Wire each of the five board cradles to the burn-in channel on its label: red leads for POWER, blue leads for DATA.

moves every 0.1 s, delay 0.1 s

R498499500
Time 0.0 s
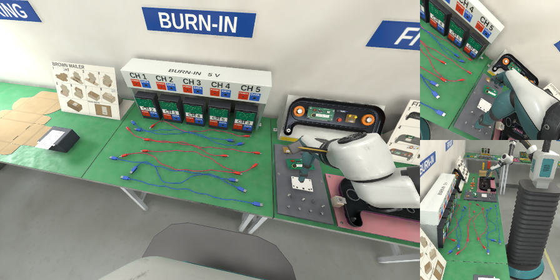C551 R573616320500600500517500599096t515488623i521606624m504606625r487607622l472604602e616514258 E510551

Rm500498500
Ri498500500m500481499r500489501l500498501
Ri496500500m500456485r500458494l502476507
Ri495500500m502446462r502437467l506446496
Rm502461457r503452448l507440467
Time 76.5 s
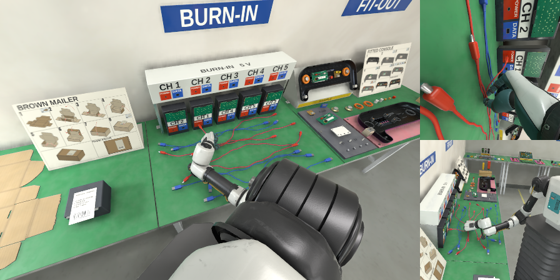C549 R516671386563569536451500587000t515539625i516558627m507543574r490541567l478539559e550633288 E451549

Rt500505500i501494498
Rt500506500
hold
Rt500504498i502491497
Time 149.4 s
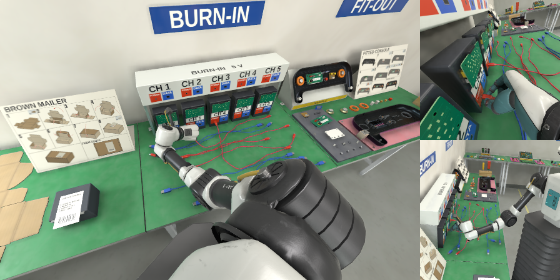C549 R481664408490570570599500514000t514538624i516558626m506545563r490543556l478542551e505624307 E451549

hold
hold
hold
hold
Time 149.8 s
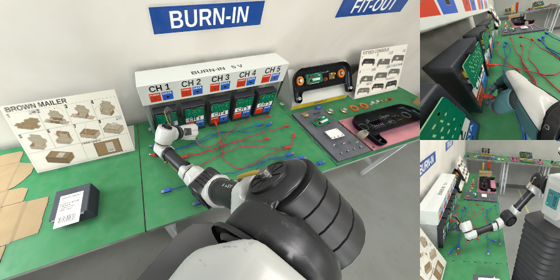C549 R481664409490571570599500514000t512539623i515560626m506545563r490543556l478542551e505624307 E451549

R495498508t506524489i506469485
Rt507525488i507468484
R495497508t507526488i507467484
R495497509
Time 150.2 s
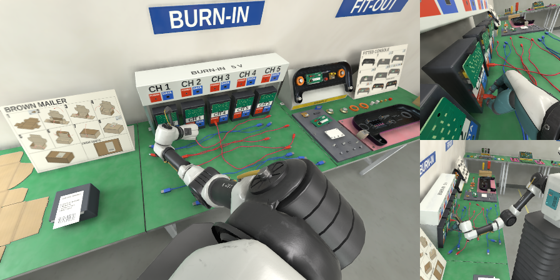C549 R481664409490571570599500514000t511540622i515560626m506545563r490543556l478542551e505624308 E451549

hold
hold
hold
hold
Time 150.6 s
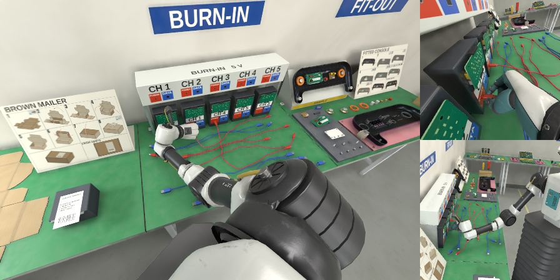C549 R481664410490571570599500514000t511540622i515560626m506545563r490543556l478542551e505623308 E451549

R495497505
hold
hold
R496497504t504513495i503482494
R497497502t501500500i500499500
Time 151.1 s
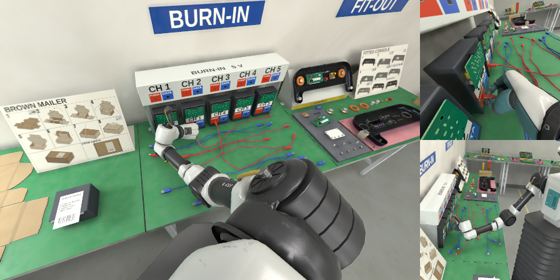C549 R481663409490570570599500514000t510540622i515560626m506545563r490543556l478542551e505623308 E451549

R498497501t500498500i500502500
R500497499t501496500i500503499
R501495494t502490501i500506499m500500502r500499502l500499501
R503491488t503490502i500505499m500497504r501497503l500500503
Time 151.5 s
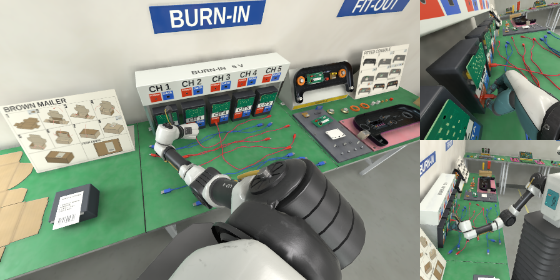C549 R482663408489570571599500515005t511535623i515565626m506545563r490543556l478542551e507624305 E451549

R503484480498497500500t503493501i500502499m500500505r500498506l500499504
R503479474496493500500i500499500m500500504r500499504l501497504
R498477469492486500500t502498500m500500502l501498505
R494478467490480501500m500501504r500500502
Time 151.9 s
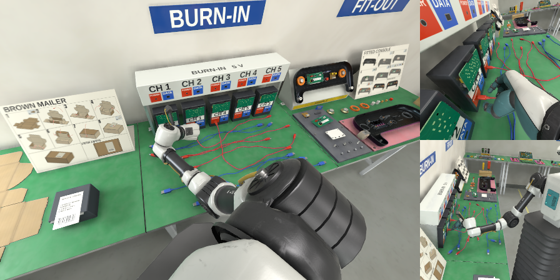C549 R482656399483574565597502524012t514528624i515567626m506544568r490540562l479539557e513630299 E451549

R488480467490476501500r500500502
R483485468492474501500m500501503r500500502l500500502
R478489471494474501500m500500502r500500502
R475493474495473501500r500500502
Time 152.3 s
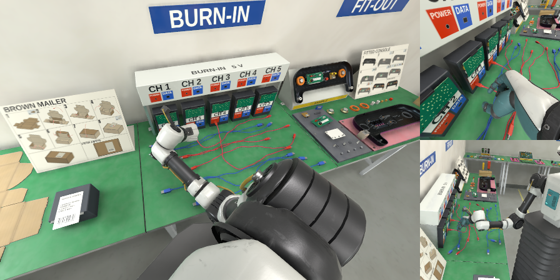C549 R475651386462580547584508554013t515527624i515567626m507544572r490540564l478539560e519634290 E451549

R473497478497473501500m500500501
R470501481498473501500m500499501
R468506484500474501500
R466509489503473501500m500500501
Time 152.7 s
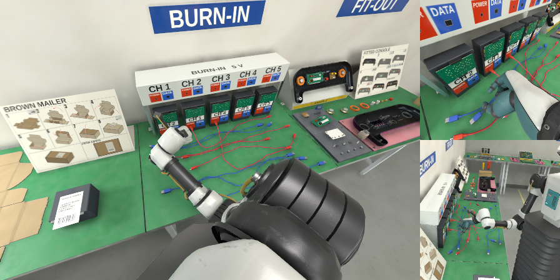C549 R463651378448581528559510580013t515527624i515567626m507543574r490540566l478539560e521635285 E451549

R465516494505473502500
R465520500506475502500
R468522507507478502500
R472521512507482502500
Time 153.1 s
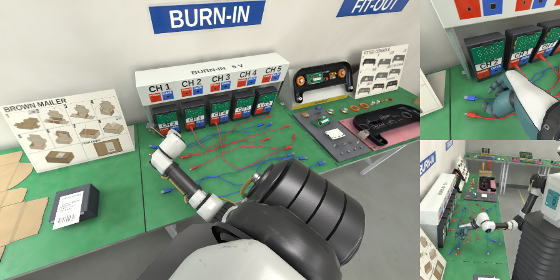C549 R449659377439578514528505596013t515527624i515567626m507544574r490540566l478539560e520635284 E451549

R479519514505488502500
R485515513503494501500
R493509508
hold
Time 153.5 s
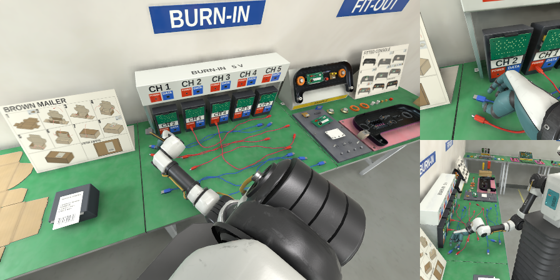C549 R442666382437577510517500599013t515527624i515567626m507544574r490540566l478539560e518634288 E451549

hold
hold
hold
R496503500
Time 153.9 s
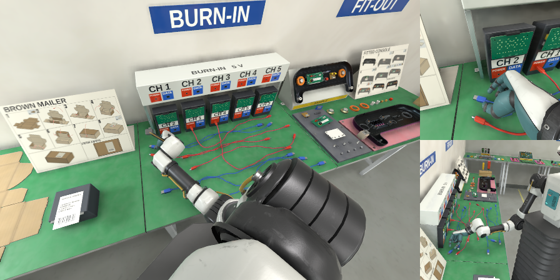C549 R442666382437577511517500599013t515527624i515567626m507544574r490540566l478539560e518634289 E451549

R492508501501499500500
R491511501
R492511500t500503501i500494500
R495509499
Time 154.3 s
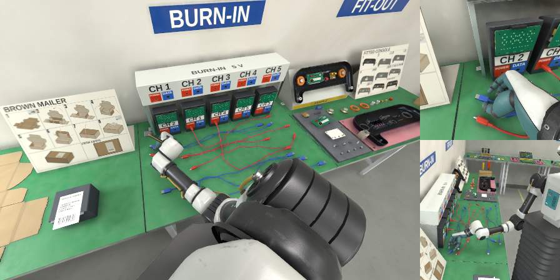C549 R439670383437577511516500599012t515528624i515565626m507544574r490540566l478539560e515633289 E451549

R497506499t500504500i500494500
R499503499t500506500i501494500
R499501499i501494500
Rt499506500i500497500
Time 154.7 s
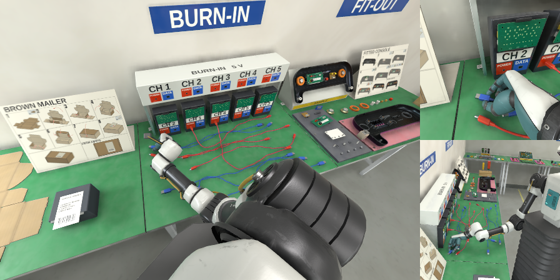C549 R439672383436576511516499599005t516531625i516559626m507544574r490540566l478539560e514633290 E451549

Rt500506498i501494498l501500499
Rt500512496i502488495m500500497r500500498l501500497
Rt501518493i503482492r500500497
Rt501519493i503483493m500500497r500500497l501500497
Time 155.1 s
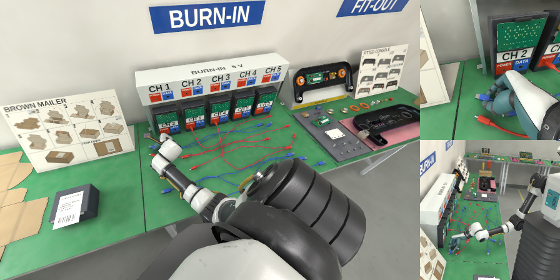C549 R438672383436576511516500599004t516532625i516556625m507544572r490540564l479539558e514633290 E451549

R501496497i503484494m500500497r500500497l501500497
R503488494500501500500m500500497r500500497
R509478490500504500500t501516495i502486495m500500497r500500497l500500498
R517469487500510500500t501510498i501490497m500500497r500501497l500500498
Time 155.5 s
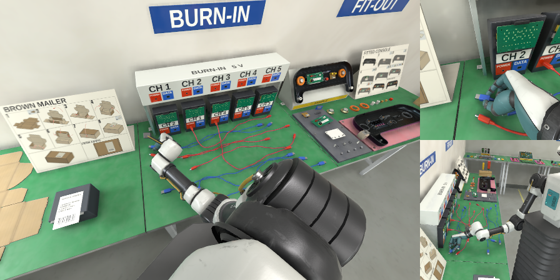C549 R440668381437577512518500598003t515533624i516557626m507544568r490540560l479539555e516634287 E451549

R528466487500516500500t501508498i501492497m500500497l500501498
R539469491500521500500t501511497i502490496m500500497r500501498l500501498
R546475496500524500500t502513496i502488496m500500497
R548483501500525500500t502515495i502486495r499501498l500501499
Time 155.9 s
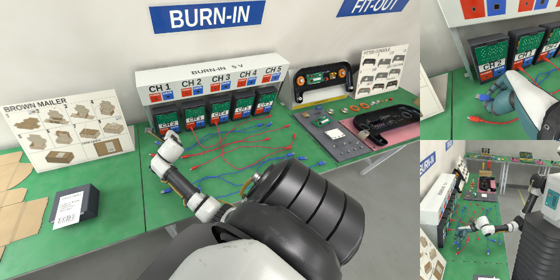C549 R454657379442577527543500590003t515532625i516557626m507544564r490541557l479540552e521636281 E451549

R548489506500526500500t502516495i502485495m500501498
R548494510500526500500t502517494i503483493r500501499l500501499
R547498514500527499500t502518494i503482493r500502499
R546502517500526499500
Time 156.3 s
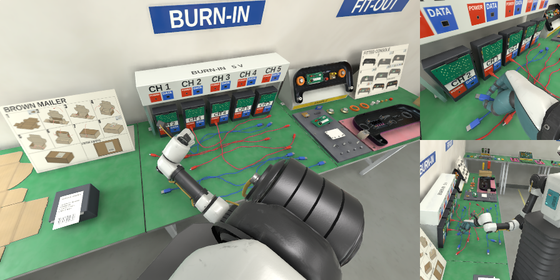C549 R473654383454576545571501570003t516533624i516557626m507545563r490542556l478541551e527636283 E451549

R545506521500526499500
R544509526500526500500t502515495i503485494
R539511529501523500500t501514496i502487495
R532513532501519500500t502515495i503485494
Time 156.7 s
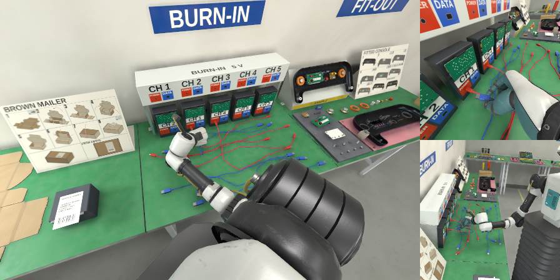C549 R491658393472576558591500542003t516533624i516557626m507545563r490543556l478542551e531634293 E451549

R522513529500513499500t501514496i502486495
R513510526t501515495i502485494
R506506517t502517494i503483493
R502502508500500500500t501512496i502488496
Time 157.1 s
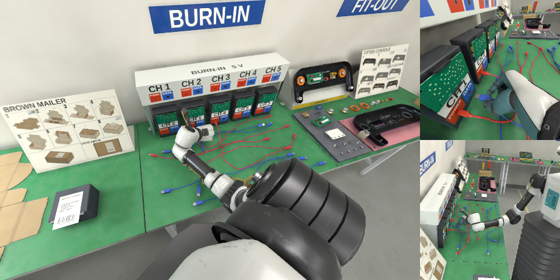C549 R498663404480576561595500532003t516533624i516557625m507545563r490543556l478542551e529631301 E451549

Rt500509498i501492498
Rt501509498
Rm500500501r500500501
hold
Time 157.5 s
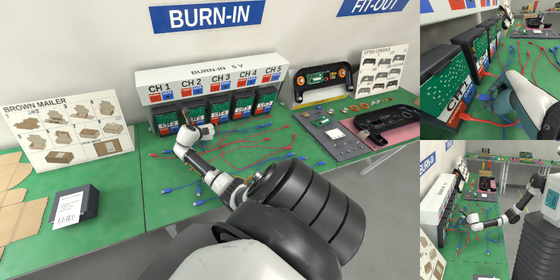C549 R498663404480577561595500532004t516533625i516558626m507545563r490543556l478542551e529631301 E451549

hold
R499499501502502499500
R498499502505504499500
R498499502506506498500
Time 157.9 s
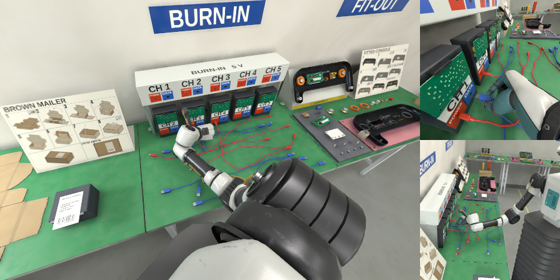C549 R498663405482575564596498529004t516533625i516558626m507545563r490543557l478542551e527631301 E451549

R498499502506505498500
R498499504
R497499505
R497498506
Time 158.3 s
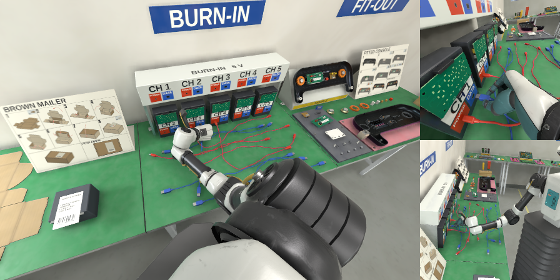C549 R497663407486572568597495525004t516533625i516558626m507545563r490543557l478542551e524630302 E451549

R498498506500501500500
R497498506500503500500
R496498505500504500500
R497498503500503500500i502489496
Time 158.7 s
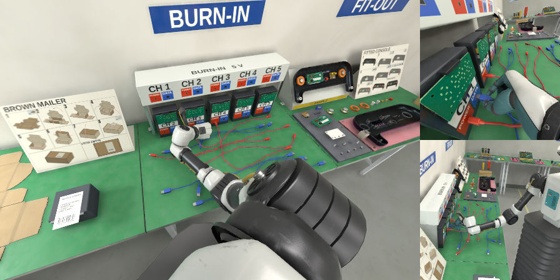C549 R496664410488572568598495522004t515533625i516558626m507545563r490543557l478542551e520628305 E451549

Rt502511497i502487496
Rt502513496i502486495r500500499
Rt502514495i503485494m500500499
R499498501t502516495i503483493
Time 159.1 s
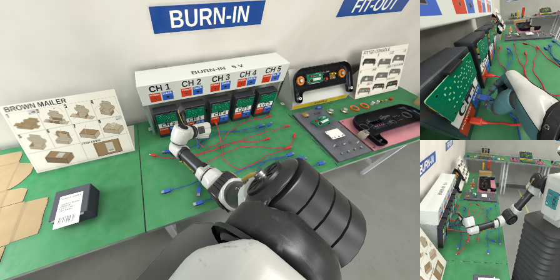C549 R496663410489572568598495520003t515533624i516557626m507545563r490543556l478541551e520628305 E451549

R498498502501502500500t503524491i504476489
R496498504501505500500t504527489i505474487
R494498505500506500500i505473487
R493498507
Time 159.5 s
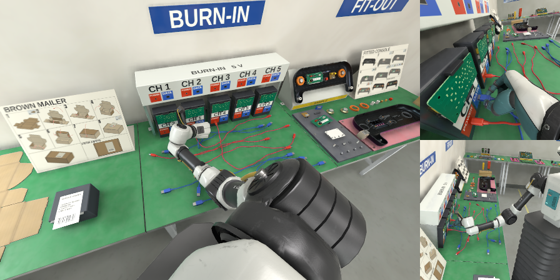C549 R495663411493572569599495515002t514534624i516558626m507545563r490543556l478541551e516626308 E451549

R494498508t506525490
R495498508
R495498508
hold
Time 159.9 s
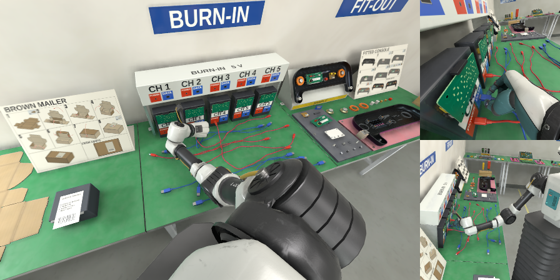C549 R494663412494572569599495514002t513535623i516558626m507545563r490543556l478541551e514625309 E451549

hold
hold
hold
R496498506t508525489i507468484
Rt508527489i507467483
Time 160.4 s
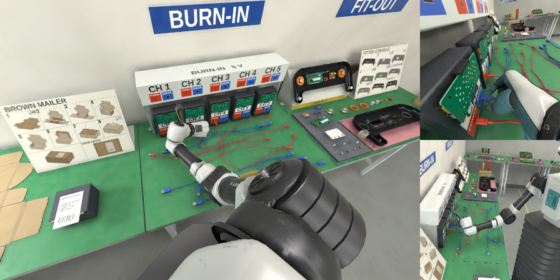C549 R494663413494572569599495514001t514536623i516559626m507545563r490543556l478541551e514625309 E451549

R496498506t508527488
R496499507
hold
R496498507t505529487
hold
R496499507
